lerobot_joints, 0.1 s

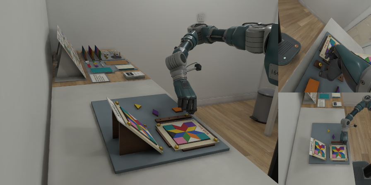R joints 78 80 -97 125 108 -51 -58, 350 -188 860, 1 0 -100, 1 100 0, 14, tips 18 27 106, 18 67 107, 7 43 74, -10 40 66, -21 39 59. Torso joints 661. Base. Camera 831 564 1287, -31 -88 -37, -95 33 2
{"j1.pos": 77.6, "j2.pos": 80.4, "j3.pos": -97.3, "j4.pos": 124.6, "j5.pos": 108.4, "j6.pos": -51.1, "j7.pos": -58.4, "grip.pos": 14, "thumb_x.pos": 17.5, "thumb_y.pos": 26.5, "thumb_z.pos": 106.1, "index_x.pos": 17.6, "index_y.pos": 66.7, "index_z.pos": 107.5, "middle_x.pos": 6.6, "middle_y.pos": 43.4, "middle_z.pos": 74.0, "ring_x.pos": -9.7, "ring_y.pos": 40.1, "ring_z.pos": 65.6, "little_x.pos": -21.5, "little_y.pos": 39.1, "little_z.pos": 59.4, "t1.pos": 661.1, "forward.pos": 0.0, "left.pos": 0.0, "turn_left.pos": 0.0}

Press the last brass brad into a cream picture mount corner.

{"j1.pos": 77.5, "j2.pos": 80.9, "j3.pos": -97.2, "j4.pos": 124.3, "j5.pos": 108.7, "j6.pos": -51.6, "j7.pos": -59.1, "grip.pos": 14, "thumb_x.pos": 17.6, "thumb_y.pos": 26.1, "thumb_z.pos": 106.5, "index_x.pos": 17.6, "index_y.pos": 66.6, "index_z.pos": 107.5, "middle_x.pos": 6.6, "middle_y.pos": 44.1, "middle_z.pos": 73.4, "ring_x.pos": -9.7, "ring_y.pos": 39.6, "ring_z.pos": 65.4, "little_x.pos": -21.4, "little_y.pos": 38.8, "little_z.pos": 59.5, "t1.pos": 661.1, "forward.pos": 0.0, "left.pos": 0.0, "turn_left.pos": 0.0}
